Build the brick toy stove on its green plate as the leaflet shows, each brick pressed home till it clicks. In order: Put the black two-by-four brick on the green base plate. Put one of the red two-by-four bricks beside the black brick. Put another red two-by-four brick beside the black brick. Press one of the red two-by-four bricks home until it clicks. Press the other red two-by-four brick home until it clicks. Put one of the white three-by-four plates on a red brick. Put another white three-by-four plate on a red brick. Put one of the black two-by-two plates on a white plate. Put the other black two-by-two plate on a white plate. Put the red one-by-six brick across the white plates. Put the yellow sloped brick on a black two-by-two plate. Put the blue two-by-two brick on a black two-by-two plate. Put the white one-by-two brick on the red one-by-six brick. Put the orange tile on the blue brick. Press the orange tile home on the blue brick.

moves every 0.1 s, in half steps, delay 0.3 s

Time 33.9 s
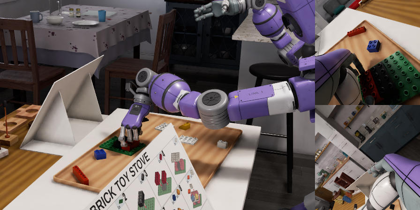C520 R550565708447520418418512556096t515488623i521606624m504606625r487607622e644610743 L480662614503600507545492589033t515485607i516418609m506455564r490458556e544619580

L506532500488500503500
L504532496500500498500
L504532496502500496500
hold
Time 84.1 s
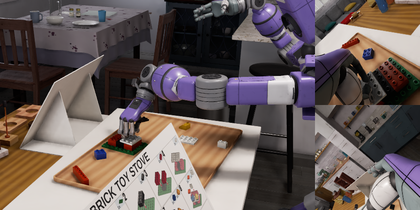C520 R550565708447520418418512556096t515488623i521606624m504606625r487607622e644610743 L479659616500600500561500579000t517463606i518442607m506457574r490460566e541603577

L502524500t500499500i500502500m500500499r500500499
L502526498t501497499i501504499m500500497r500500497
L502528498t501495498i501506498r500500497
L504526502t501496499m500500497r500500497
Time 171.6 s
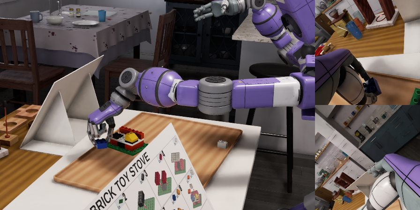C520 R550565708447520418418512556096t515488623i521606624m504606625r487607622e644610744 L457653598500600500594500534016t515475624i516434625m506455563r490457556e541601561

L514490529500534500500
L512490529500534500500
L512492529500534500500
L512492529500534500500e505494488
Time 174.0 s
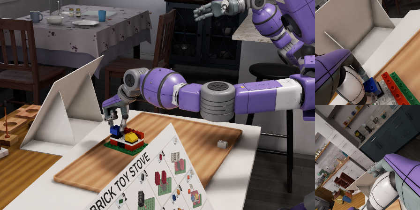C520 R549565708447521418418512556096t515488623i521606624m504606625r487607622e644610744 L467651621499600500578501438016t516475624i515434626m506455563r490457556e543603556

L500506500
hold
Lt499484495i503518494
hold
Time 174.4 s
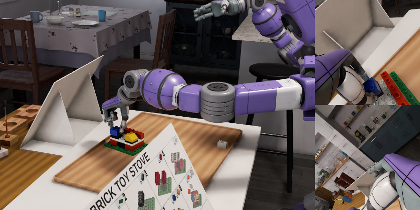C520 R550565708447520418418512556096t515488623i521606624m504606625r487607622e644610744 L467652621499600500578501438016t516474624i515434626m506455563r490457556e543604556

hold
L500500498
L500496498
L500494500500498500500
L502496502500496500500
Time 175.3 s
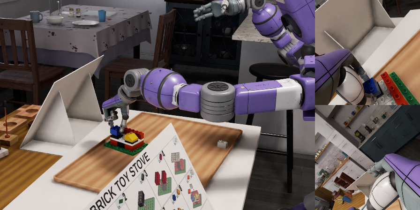C520 R550565708447520418418512556096t515488623i521606624m504606625r487607622e644610744 L468651621499600500579501439016t514475624i515434625m506455563r490457556e543604556

L500504500
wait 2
L500500500t502482496i503517495
L500496500500498500500
L500496500500492500500e500488498
L500496502500488500500
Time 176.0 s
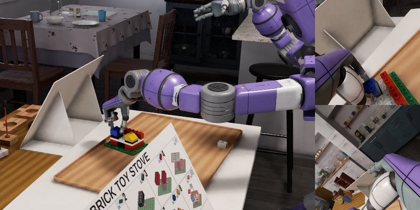C520 R550565708447520418418512556096t515488623i521606624m504606625r487607622e644610744 L468652621499600500579501439016t514475624i515435625m506455563r490457556e543604556

L500500502500492500500
L500504500
L498506500
L498506500
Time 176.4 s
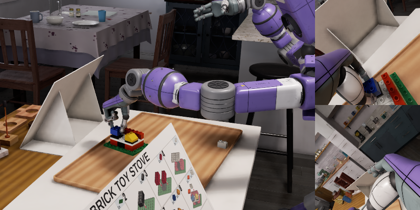C520 R550565708447520418418512556096t515488623i521606624m504606625r487607622e644610744 L468651621499600500583501444016t514475624i515434625m506455563r490457556e543602556

L500504500
hold
hold
L500508500t503475492i504524491
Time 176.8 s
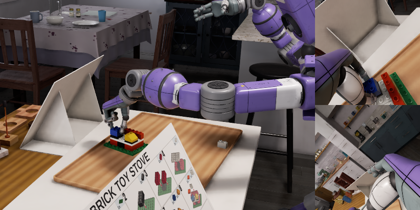C520 R550565708447520418418512556096t515488623i521606624m504606625r487607622e644610744 L467652621499600500583501444016t515475624i515434625m506455563r490457556e543603556

L502512498t503472491i504527490
L502516498t504471490i504528489
L502520498
L502522498
L502520498t504472491
hold
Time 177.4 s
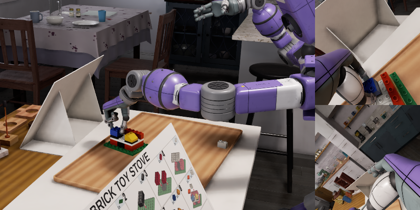C520 R550565708447520418418512556096t515488623i521606624m504606625r487607622e644610744 L468652621498600501583502444015t514475624i515435625m506455563r490457556e543603556

hold
L500510500t502486497i502515496
L500500500t500499500i500501500
L500492500t500501500i500499500
L500482500t500501500i500499500
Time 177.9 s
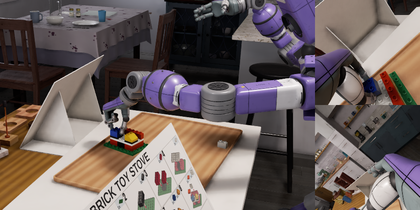C520 R550565708447520418418512556096t515488623i521606624m504606625r487607622e644610744 L468653621498600501583502444015t515474624i515434625m506455563r490457556e543604556

L500468500t500501500i500499500
L500464500t500502500i500498500
L500476500t500504500i500494500m500501504r500502504
Lt500503500i500495500m500502507r500501505
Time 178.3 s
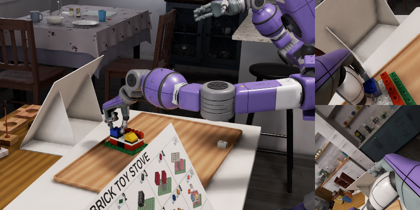C520 R549565708447521418418512556096t515488623i521606624m504606625r487607622e644610744 L468651621499600500583501444019t514477624i515432626m506455563r490457556e543603556

Lt501501500i500497500m500502507r500501506
Lm500500506r500501506
L502498502t500498500i500502500m500500505r500501505
L510492501500504500500t501494499i501507499m500500503
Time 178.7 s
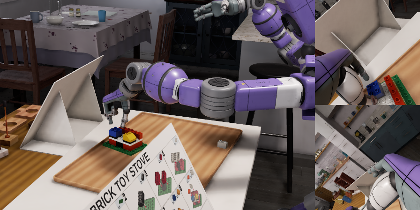C520 R550565708447520418418512556096t515488623i521606624m504606625r487607622e644610744 L468646621499600500583501444024t514480624i515427626m506456567r490458559e543601556

L522488501500510500500t500498500i500502500m500500502
L538488500500518500500
L554492501500526500500e512492459
L568496502500532498500e517496453
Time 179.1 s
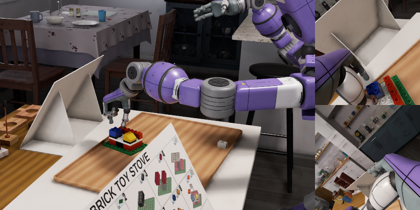C520 R549565708447520418418512556096t515488623i521606624m504606625r487607622e644610744 L468646621499600500582501443020t515478624i515429626m506457573r490459565e543600555

L574498500500536498500
L576502500500538498500
L578502502500538498500
L578504502500538498500
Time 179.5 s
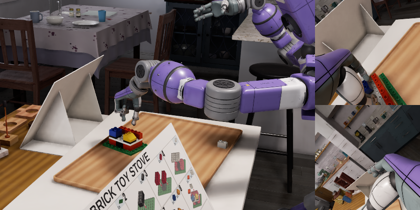C520 R550565708447520418418512556096t515488623i521606624m504606625r487607622e644610744 L480644622498600500570501429020t515477624i515429626m506457574r490459566e545600547

L578504502500538498500
L576506502500538498500e513502475
L576508502500538498500
L576508502500538498500
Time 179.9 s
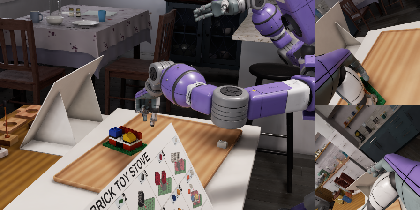C520 R550565708447520418418512556096t515488623i521606624m504606625r487607622e644610744 L497644622499600500547501412020t515477624i515429626m506457574r490459566e549602538

L576508502500538498500
L578510502500538498500
L576510502500536498500
L576510502500536498500e507502490
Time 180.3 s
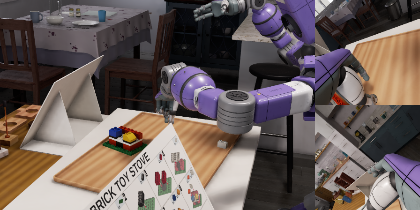C520 R550565708447520418418512556096t515488623i521606624m504606625r487607622e644610744 L513645622499600500521501402020t515477624i515429626m506457574r490459566e552603533

L576512502500538498500
L576514502500538500500
L576516502498536500500
L576516502498536498500
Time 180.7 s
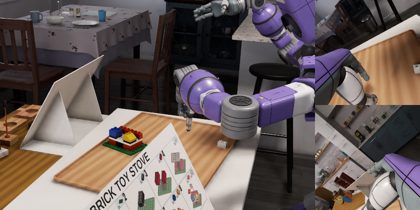C520 R550565708447520418418512556096t515488623i521606624m504606625r487607622e644610744 L531648623500600501492501400020t515477624i515429626m506457574r490459566e554604530

L574520502500536498500
L562522501500530498500e498508506
L552526501500524498500
L528522502500514500500
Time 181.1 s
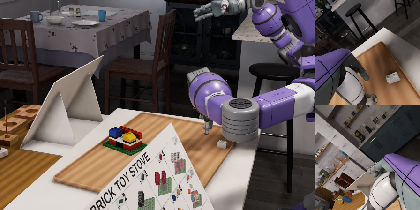C520 R550565708447520418418512556096t515488623i521606624m504606625r487607622e644610744 L548651623500600500464500407020t515477624i515429626m506457574r490459566e554607530

L510518501
L500510500
hold
hold
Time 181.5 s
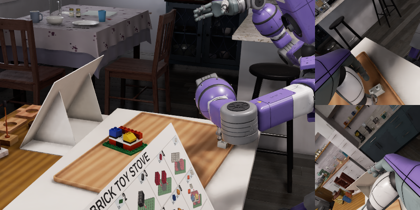C520 R550565708447521418418512556096t515488623i521606624m504606625r487607622e644610744 L559656623500600500448500414020t515477624i515429626m506457574r490459566e554609531

hold
L500508500t500496500i500506500
L502516500500500498500
L502520498t500496500i500507500
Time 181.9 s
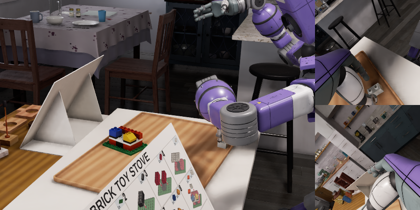C520 R550565708447520418418512556096t515488623i521606624m504606625r487607622e644610744 L559657623500600500448500415020t515477624i515429626m506457574r490459566e554610531

L500520498t500496500i500507500
L498514500t500496500i501507500
L500506502t500496500i501507499
L500502500t500496500i501507500
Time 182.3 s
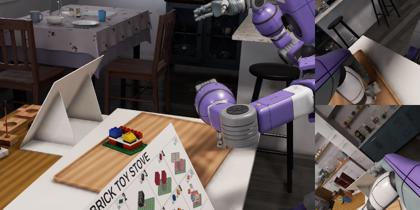C520 R550565708447520418418512556096t515488623i521606624m504606625r487607622e644610744 L559661623501600500448500415013t515473624i515435626m506457574r490459566e554611531

Lt500498500i501506500
Lt500495499i501506498m500500499
L500502500t501489496i502512494m500500497r500500497
Lt502482494i503516492
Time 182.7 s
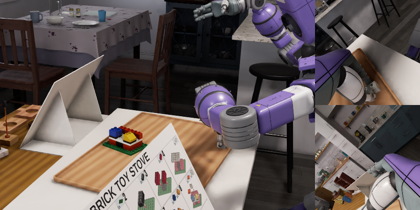C520 R550565708447520418418512556096t515488623i521606624m504606625r487607622e644610744 L559662623501600500448500415006t515470625i516442626m506457574r490459566e554612531

L500500500m500500497r500500497
L500492500i502516494m500500497r500500497
L500484500t502483495m500500497
L500476500m500500497r500499497
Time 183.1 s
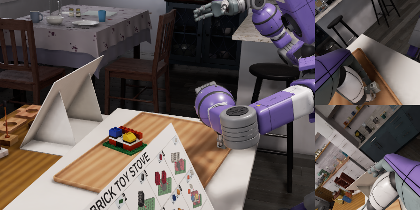C520 R549565708447520418418512556096t515488623i521606624m504606625r487607622e644610744 L559662623501600500448500415004t515469624i517444625m506457571r490459563e555612531

L500470500
L500474500m500500497r500499497
L500480500
Lm500500497r500499498
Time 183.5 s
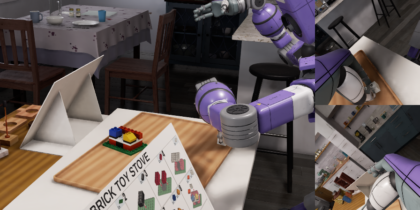C520 R550565708447520418418512556096t515488623i521606624m504606625r487607622e644610744 L559658623501600500448500415004t515469624i516444625m507456568r490459559e554611531

hold
L500500500
Lm500499498r500499499
L498498500
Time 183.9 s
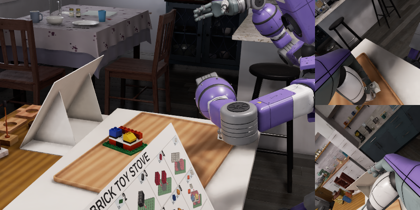C520 R550565708447520418418512556096t515488623i521606624m504606625r487607622e644610744 L559655623501600500448500415004t515469624i516444625m507456564r490457557e554609531

L494494500500496500500
L490488501500490500500
L484486501500480500500e505486488
L478486501500474500500e507486484
L472488500500470500500e507488486
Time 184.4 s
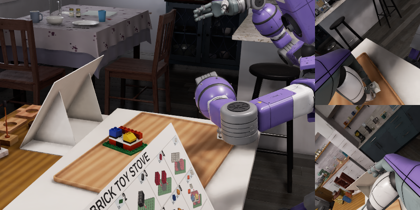C520 R550565708447520418418512556096t515488623i521606624m504606625r487607622e644610744 L558654623501600500450500413004t515469624i516444625m507455563r490456556e554609531

L468490500500466500500
L466488500500462500500
L466490500500462502500
L466492500500462502500
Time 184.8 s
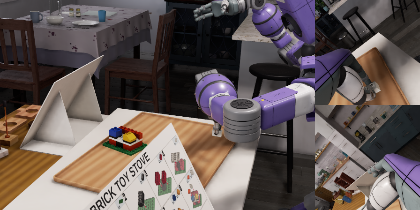C520 R550565708447520418418512556096t515488623i521606624m504606625r487607622e644610744 L553651623501600500469500405004t515469624i516444625m507455563r490456556e555606529

L466492500500464500500
L466492500500464500500
L466492500500464500500
L466494500500464500500
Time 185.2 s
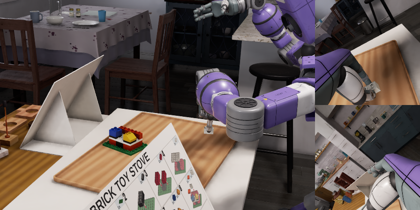C520 R550565708447520418418512556096t515488623i521606624m504606625r487607622e644610744 L545649623501600500497500400004t515469624i516444625m507455563r490456556e557605527

L466494500500462502500
L468494500500462502500e496488506
L468494500500464500500
L466494500500462500500
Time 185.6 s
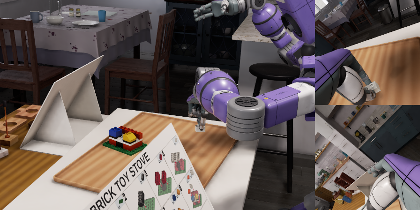C520 R550565708447520418418512556096t515488623i521606624m504606625r487607622e644610744 L538647623501600501525500403004t515469624i516444625m507455563r490456556e557604526

L466496500500462500500
L466496500500464500500
L466494500500464500500
L468494500500464502500
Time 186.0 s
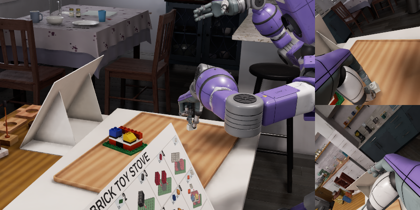C520 R550565708447521418418512556096t515488623i521606624m504606625r487607622e644610744 L530646623501600501551501414004t515469624i516444625m507455563r490456556e556602528

L466496500498462502500
L466496500498462500500
L466496500500462500500
L468496500500464500500
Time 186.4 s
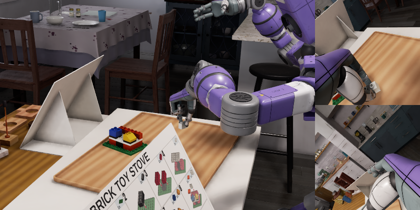C520 R550565708447521418418512556096t515488623i521606624m504606625r487607622e644610744 L523645623500600501573501431004t515469624i516444625m507455563r490456556e553602531

L468496500500464500500e484492529
L468496500500464502500
L466498500500464502500
L468498500500464500500
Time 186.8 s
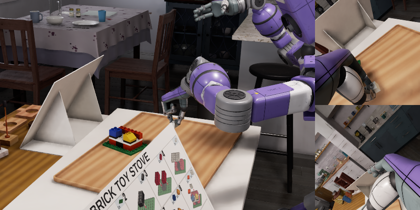C520 R550565708447521418418512556096t515488623i521606624m504606625r487607622e644610744 L516644623501600502589500455004t515469624i516444625m507455563r490456556e550603536

L468496500500464500500
L466496502500462500500
L468498502498464502500
L468498500498464502500
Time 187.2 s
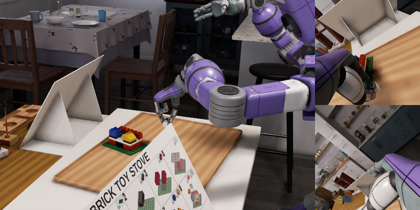C520 R550565708447521418418512556096t515488623i521606624m504606625r487607622e644610744 L508643624500600502598500481004t515469624i516444625m507455563r490456556e547602542

L466498500500462500500e488492537
L466498500500462500500
L468500500500464500500
L468500500500464502500
